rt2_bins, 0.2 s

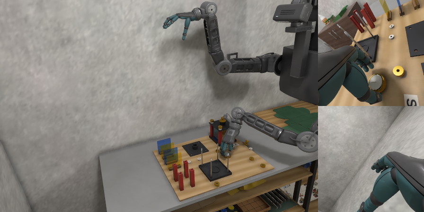R 666 -286 709, 59 -5 -80, 80 -7 59, 96, tips 15 -12 123, 21 106 124, 4 106 125, -13 107 122. L 491 -52 45, 0 0 -100, -87 -49 0, 61, tips 15 -9 125, 24 -85 126, 7 -85 125, -10 -40 66. Base. Camera 1131 877 830, -25 -88 -39, -94 32 -10

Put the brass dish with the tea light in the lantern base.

0 128 128 128 128 128 128 0 128 128 128 128 128 128 128 128 128 128 128 128 128 128 117 128 128 128 90 128 128 128 128 128 128 128 128 128 128 128 128 128 128 128
